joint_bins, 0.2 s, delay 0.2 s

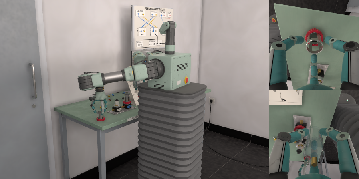R joints 90 36 -85 130 -125 115 86, 366 -129 177, 0 0 -100, -86 50 0, 31, tips 0 -23 146, 21 12 146, -21 12 146. L joints 78 50 -91 117 -133 101 66, 430 236 61, 0 0 -100, 86 50 0, 58, tips 0 37 147, 32 -18 146, -32 -19 147. Torso joints 384. Base. Camera -776 1481 632, 57 -79 -23, -81 -59 0

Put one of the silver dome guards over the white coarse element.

129 104 125 97 127 125 123 29 128 126 129 131 129 130 124 130 130 128 128 128 128 128 128 128 105 128 128 128 128 128 128 128 128 128 128 128 128 128
